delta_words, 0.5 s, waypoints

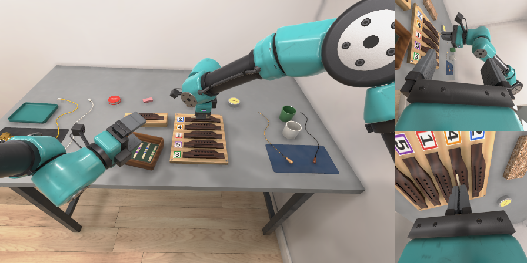R 33 490 548, -2 99 17, -4 -17 98, 2. L -150 378 353, 56 6 83, 30 -94 -14, 94. Camera 583, 3 73 69, 100 -4 0

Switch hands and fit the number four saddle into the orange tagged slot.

R right 13 down 36 away 3 tipnear 9 tipleft 2 close 2 L right 0 tipaway 0
